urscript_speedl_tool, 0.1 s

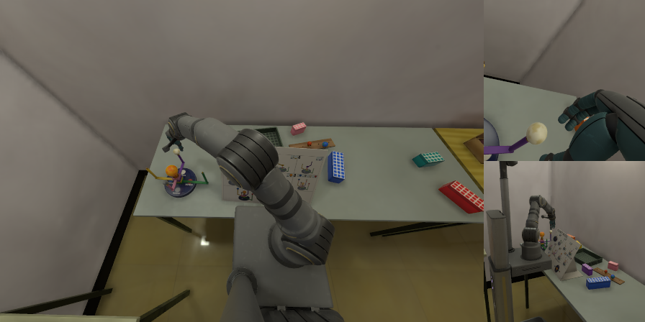R -276 561 416, -2 100 -3, -71 1 70, 43, tips 13 11 105, 18 67 105, 3 67 105. Base. Camera 752, 0 86 52, 100 0 0

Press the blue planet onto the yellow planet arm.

speedl(in_tool([-0.215, -0.087, -0.038, -0.01, 0.00, 0.26]), a=5)
rq_move(120)
set_thumb([0.000, 0.000, 0.000])
set_index([0.000, 0.000, 0.000])
set_middle([0.000, 0.000, 0.000])
set_base([0.000, 0.000, 0.00])
